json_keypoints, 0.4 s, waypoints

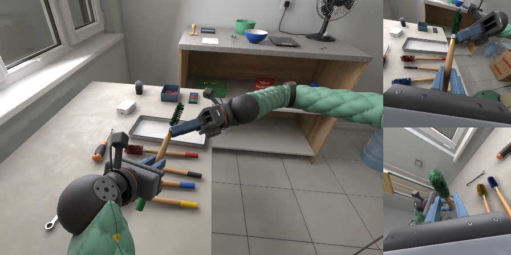R 795 -116 241, 82 56 -13, 27 -58 -77, 30. L 821 -36 199, -17 -89 -42, -98 18 0, 16. Camera 680 308 577, 14 -79 -59, -98 -20 4
{"right": {"points": [696.9, -182.9, 256.9, 788.4, -101.4, 260.4, 802.0, -130.2, 222.3]}, "left": {"points": [840.9, 71.2, 249.4, 803.1, -32.6, 199.1, 838.6, -39.2, 199.1]}}

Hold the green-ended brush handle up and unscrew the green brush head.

{"right": {"points": [701.5, -139.3, 319.8, 805.4, -97.9, 269.7, 784.0, -121.5, 230.9]}, "left": {"points": [840.7, 71.2, 249.4, 810.9, -34.2, 199.2, 830.5, -37.8, 199.2]}}
